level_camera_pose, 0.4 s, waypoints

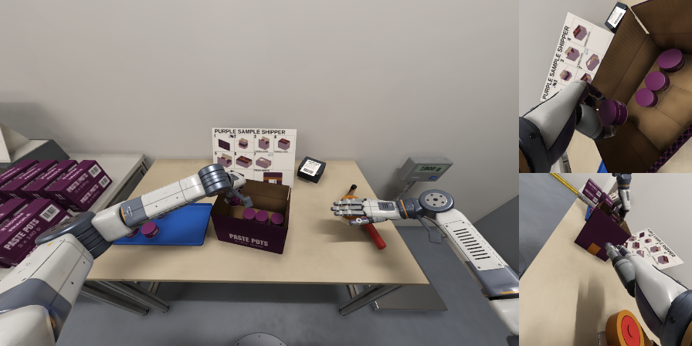R 352 562 330, -27 96 8, -92 -28 28, 28, tips 56 104 75, 27 143 97, 4 150 106, -17 144 98, -39 120 88. L -99 515 429, -25 96 14, -52 -1 -86, 32, tips 15 -15 124, 16 -79 125, 6 -45 63, -10 -42 56, -22 -41 51. Base. Head 0 43. Camera 687, 0 68 73, 100 0 0
R588640333473596508408472528028t500500500i500500500m500500500r500500500l500500500 L475629357475596514448499414032t500500500i500500500m500500500r500500500l500500500 B500500500 E500500

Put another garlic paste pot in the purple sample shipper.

Ri499499501m500504495l500502497 L474648362475596514448500415017t501482497i501518497m500501500l501501501 E501500
